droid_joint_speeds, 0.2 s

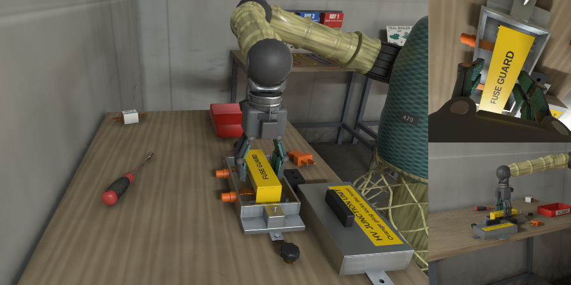R joints 109 21 75 91 -72 -82 -5, 770 46 62, 0 1 -100, -95 32 0, 70. Torso joints 494. Base. Camera 1116 522 409, -40 -80 -44, -90 44 2

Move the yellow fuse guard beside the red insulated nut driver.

[0.00, -0.01, 0.00, 0.00, 0.00, 0.00, 0.00, 0.66, 0.000, 0.000, 0.000, 0.00]
